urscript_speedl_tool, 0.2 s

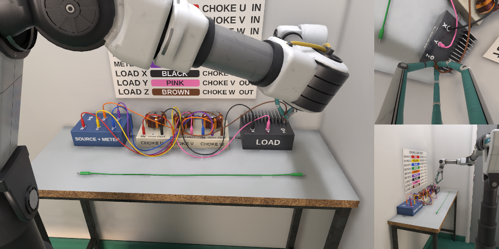R 334 482 900, -3 96 27, 7 -27 96, 6, tips 0 -12 198, 6 4 199, -7 4 199. Base. Camera 616, -2 50 87, 100 3 0

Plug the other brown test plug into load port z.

speedl(in_tool([-0.003, -0.004, 0.024, 0.00, 0.00, 0.00]), a=5)
rq_move(252)
set_thumb([0.000, 0.000, 0.000])
set_index([0.000, 0.000, 0.000])
set_middle([0.000, 0.000, 0.000])
set_base([0.000, 0.000, 0.00])
